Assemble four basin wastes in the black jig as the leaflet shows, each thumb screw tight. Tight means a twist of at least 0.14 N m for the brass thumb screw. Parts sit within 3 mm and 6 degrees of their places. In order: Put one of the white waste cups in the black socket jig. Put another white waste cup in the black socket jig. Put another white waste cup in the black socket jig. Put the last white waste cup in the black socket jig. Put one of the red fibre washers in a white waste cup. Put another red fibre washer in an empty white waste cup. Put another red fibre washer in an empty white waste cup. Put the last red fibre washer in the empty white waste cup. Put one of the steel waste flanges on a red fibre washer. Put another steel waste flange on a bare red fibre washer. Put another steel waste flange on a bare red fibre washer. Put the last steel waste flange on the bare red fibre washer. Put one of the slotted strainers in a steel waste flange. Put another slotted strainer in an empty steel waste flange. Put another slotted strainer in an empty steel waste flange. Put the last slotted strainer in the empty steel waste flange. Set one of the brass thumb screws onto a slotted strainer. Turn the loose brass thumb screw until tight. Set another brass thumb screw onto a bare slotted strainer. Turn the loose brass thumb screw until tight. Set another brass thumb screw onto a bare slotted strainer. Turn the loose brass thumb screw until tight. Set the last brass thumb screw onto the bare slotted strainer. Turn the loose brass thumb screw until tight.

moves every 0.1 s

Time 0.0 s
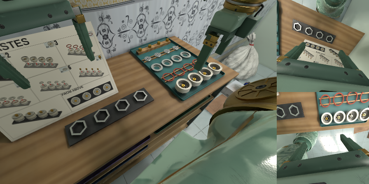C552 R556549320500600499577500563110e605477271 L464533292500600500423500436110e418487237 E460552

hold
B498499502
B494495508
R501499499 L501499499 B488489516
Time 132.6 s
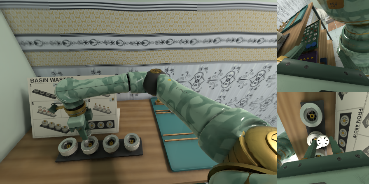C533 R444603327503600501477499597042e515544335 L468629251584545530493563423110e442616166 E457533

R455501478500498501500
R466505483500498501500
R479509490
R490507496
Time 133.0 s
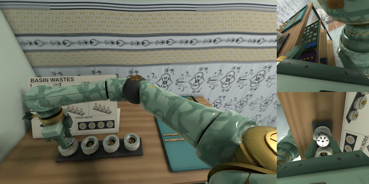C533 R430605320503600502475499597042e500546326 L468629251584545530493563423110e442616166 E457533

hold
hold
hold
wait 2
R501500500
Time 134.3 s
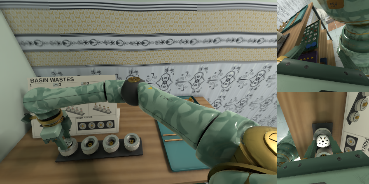C533 R429606320503600502475499597042e499547325 L468629251584545530493563423110e442616166 E457533

R501504499
R500504499
R500503500
R500501500
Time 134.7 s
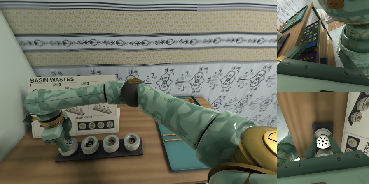C533 R429608319503600501475500597042e499548325 L468629251584545530493563423110e442616166 E457533

hold
R501500500
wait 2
R500499499500500500510
hold
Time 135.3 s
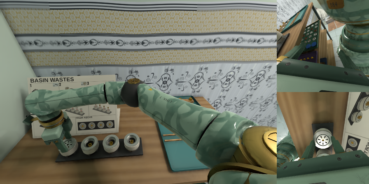C533 R429608319503600501475500597052e499548325 L468629251584545530493563423110e442616166 E457533

hold
hold
R501498501
R505489502
R512480505
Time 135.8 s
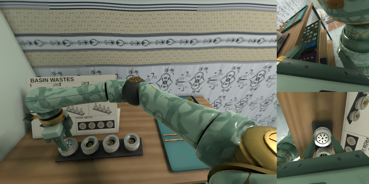C533 R430605320502600501475500597052e500547326 L468629251584545530493563423110e442616166 E457533

R527484512500501500500
R541492519500502500500
R548498523
R549500523499502500500
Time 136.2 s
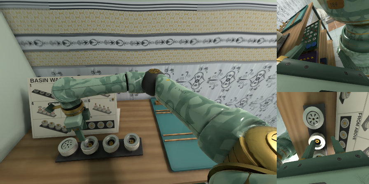C533 R447602328502600501477500597052e516544335 L468629251584545530493563423110e442616166 E457533

R549500523499502499500
R549500523500502499500
R550500523
R550500522500502499500
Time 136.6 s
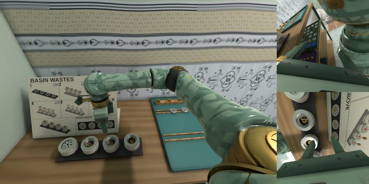C533 R469602338502600500480500598052e537544342 L468629251584545530493563423110e442616166 E457533

R549500523
R549501523500502499500
R549501523
R548500524500502499500
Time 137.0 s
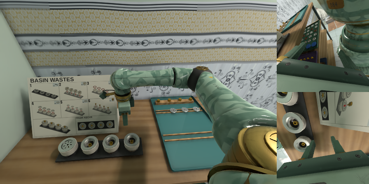C533 R487602346502600500482500598052e559544342 L468629251584545530493563423110e442616166 E457533

R548499524500502499500
R548500524500502500500
R548500524500502500500
R548500524500502499500
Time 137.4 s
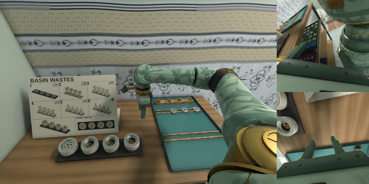C533 R511602358502600499485501599052e577544337 L468629251584545530493563423110e441616166 E457533

R547502524500502499500
R547504524
R547506524500502500500
R546509524
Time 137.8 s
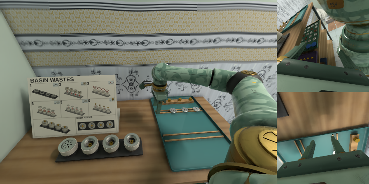C533 R532604368502600498488502599052e590544330 L468629251584545530493563423110e441616166 E457533

R546511524501502499500
R545512524501502499500
R545512524501502500500
R543512522501502500500
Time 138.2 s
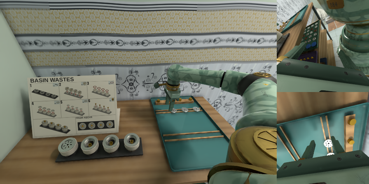C533 R549609377502600498490502600052e597543325 L468629251584545530493563423110e442616166 E457533

R533513517
R520513511
R509508505
hold
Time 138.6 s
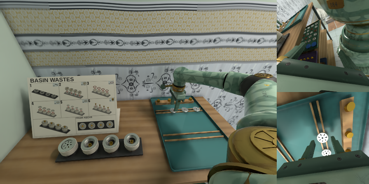C533 R560614382502600499491502600052e598543324 L468629251584545530493563423110e442616166 E457533

R501500499500501500500
hold
R500501500
R499507500
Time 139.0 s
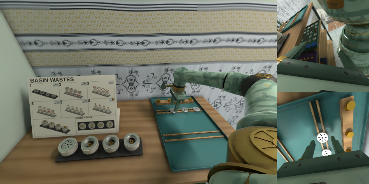C533 R560615382502600498492502600052e598543324 L468629251584545530493563423110e441616166 E457533

R499513499
R499513499
R500510499
R500505500
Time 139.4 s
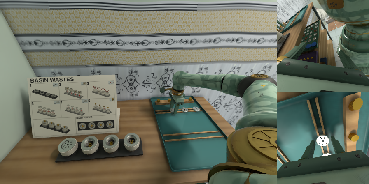C533 R560620382502600498492502600052e597544325 L468629251584545530493563423110e441616166 E457533

hold
hold
R500499499500500500485
hold
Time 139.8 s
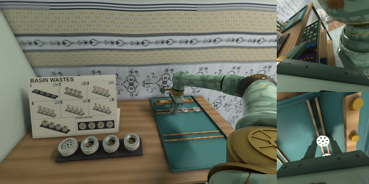C533 R559621382502600498492502600042e597545325 L468629251584545530493563423110e441616166 E457533

hold
hold
R500500500500500500495
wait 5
R499489499
R496478498
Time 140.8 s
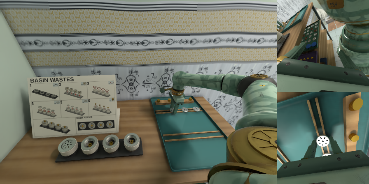C533 R559619382502600498492502600042e597544324 L468629251584545530493563423110e441616166 E457533

R485473490500499500500
R472474482500498500500
R463479478
R458486475500498500500
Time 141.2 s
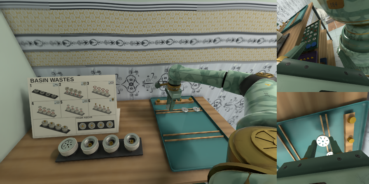C533 R548608376502600499490501600042e597543325 L468629251584545530493563423110e441616166 E457533

R456490474499498500500
R456490474499498500500e484500512
R456492474499498500500e481498513
R456493474500498500500
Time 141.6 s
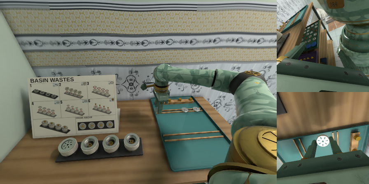C533 R531605366502600500488501599042e591543330 L468629251584545530493563423110e441615166 E457533

R456496473500498500500
R456498473500497501500
R456499474
R456499474499498500500
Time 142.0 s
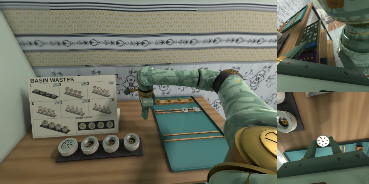C533 R512604355502600500484500599042e578545336 L468629251584545530493563423110e441616166 E457533

R456499473499498500500
R456499473500498501500
R456499474500498501500e460498509
R457500474500498500500
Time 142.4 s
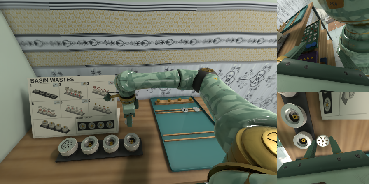C533 R490603343503600500481500598042e561545341 L468629251584545530493563423110e441616166 E457533

R456500474500497500500
R456499474
R456499474500498501500
R457499474500498501500
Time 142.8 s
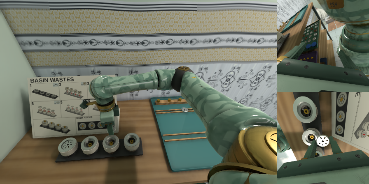C533 R470603332503600501478500598042e540544342 L468629251584545530493563423110e442616166 E457533

R457500474500498501500
R459501475500498501500
R469505481500498501500
R481509488
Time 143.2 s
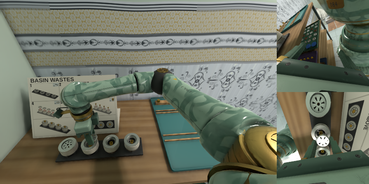C533 R453604322503600501475499597042e522545338 L468629251584545530493563423110e442616166 E457533

R492507495
R498502499
hold
hold
hold
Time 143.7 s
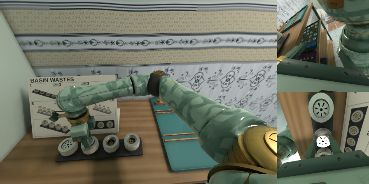C533 R451606321502600501475499597042e520546337 L468629251584545530493563423110e442616166 E457533

R501501500499500499500
R501503500
R501505500
R500504500
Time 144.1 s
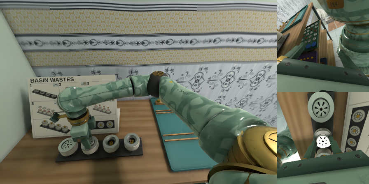C533 R451607321503600500475500597042e520547337 L468629251584545530493563423110e442616166 E457533

R500502500
hold
hold
hold
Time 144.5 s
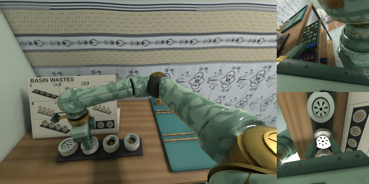C533 R451608321503600500475500597042e520547337 L468629251584545530493563423110e442616166 E457533

R501500500500500500510
hold
hold
hold
R502494501
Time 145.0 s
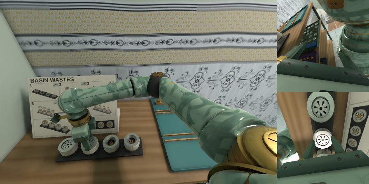C533 R451608321503600500475500597052e520548337 L468629251584545530493563423110e442616166 E457533

R506484503
R518481508
R534488516500501500500
R544495522500502500500
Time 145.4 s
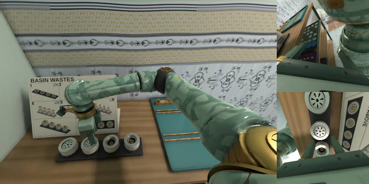C533 R459602325502600501475500597052e529544340 L468629251584545530493563423110e442616166 E457533

R547499524499502500500
R547500524499502500500
R547500523500502499500
R547500523500502499500
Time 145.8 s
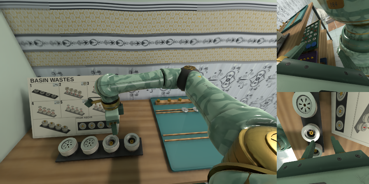C533 R479602335502600500478501598052e550544342 L468629251584545530493563423110e442616166 E457533

R547500524500502499500
R548500524500502499500
R547500524500502499500
R547500523500502500500
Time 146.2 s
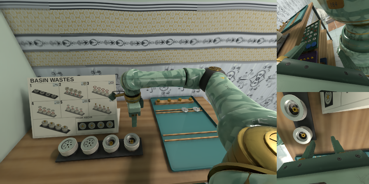C533 R497602344502600499481501598052e571544339 L468629251584545530493563423110e442616166 E457533

R547500523500502500500
R547501523501502499500
R546502523501502499500
R546504523
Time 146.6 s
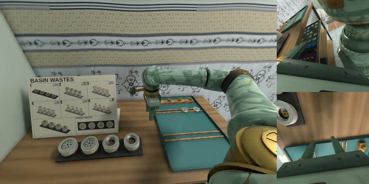C533 R520603355502600499484501599052e588543331 L468629251584545530493563423110e442616166 E457533

R546505524500502500500
R546507524
R545509523501502499500
R545511522501502499500
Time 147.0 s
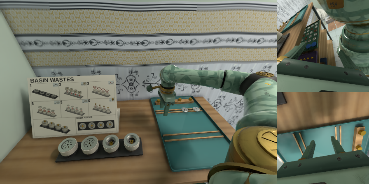C533 R538605364502600498486502599052e598542324 L468629251584545530493563423110e441616166 E457533

R545511523500502500500
R545509523500502500500
R546507523501502500500
R546505523501502500500
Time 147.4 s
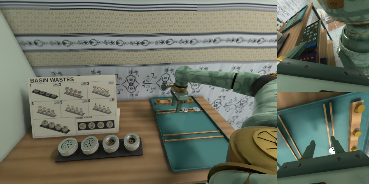C533 R561610374501600498489502599052e604541319 L468629251584545530493563423110e442616166 E457533

R546503523501502500500
R538505520501502499500
R525510514
R513510507
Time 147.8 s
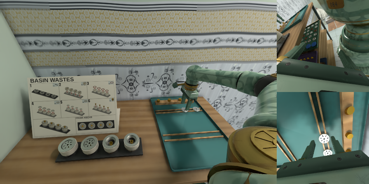C533 R577613382502600498492502600052e604541319 L468629251584545530493563423110e441616166 E457533

R505505502
hold
hold
hold
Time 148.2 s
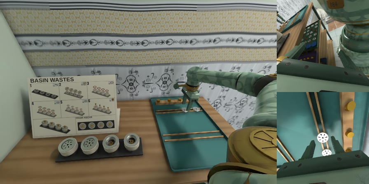C533 R578615383502600498492502600052e604541319 L468629251584545530493563423110e441616166 E457533

hold
hold
R499499500
hold
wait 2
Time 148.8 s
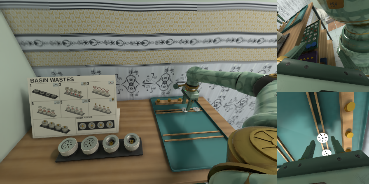C533 R578615383502600499492502600052e604541319 L468629251584545530493563423110e441616166 E457533

R500507499
R500514499
R500514499
R501510500
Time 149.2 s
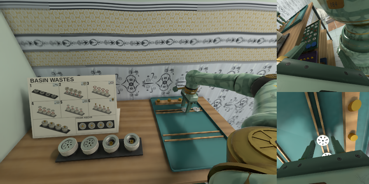C533 R578620383502600498492502600052e603542319 L468629251584545530493563423110e441616166 E457533

hold
R500501499
hold
R500500500500500500485
hold
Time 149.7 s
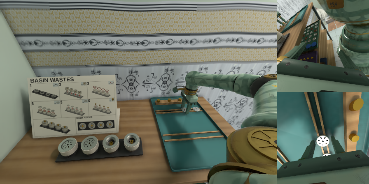C533 R578621383502600499492502600048e603542320 L468629251584545530493563423110e441616166 E457533

hold
R500499499
hold
R500499500500500500495
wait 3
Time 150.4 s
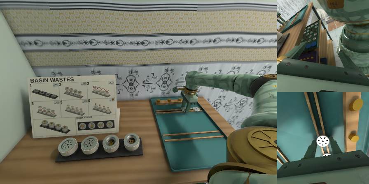C533 R578620383502600498492502600042e603542320 L468629251584545530493563423110e441616166 E457533

R499488499
R496477496
R482474488
R467477480500499500500
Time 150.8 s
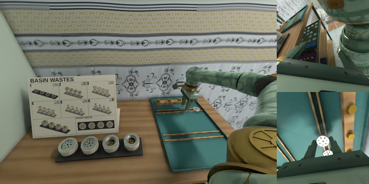C533 R574613381502600499492501600042e605541318 L468629251584545530493563423110e441616166 E457533

R459484475499498500500
R455492472499497500500
R453495471
R453494471499498501500
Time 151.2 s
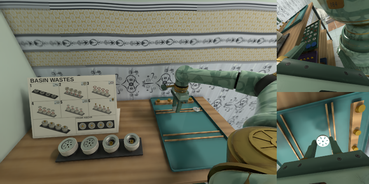C533 R558608371503600499489501599042e604540319 L468629251584545529493563423110e441616166 E457533

R453492471499497501500
R454492471499497500500
R453493472500498500500
R453493472500498500500e478502519
